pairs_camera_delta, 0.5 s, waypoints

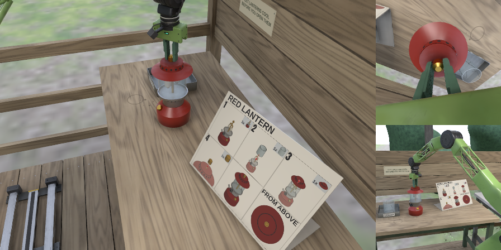R -60 -239 1062, 0 75 66, -88 -32 36, 22. Camera 800, 0 -75 -66

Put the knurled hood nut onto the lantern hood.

position x=+0 y=+1 z=+1 rotation rx=+0.0 ry=+0.1 rz=+0.0 grip=+15
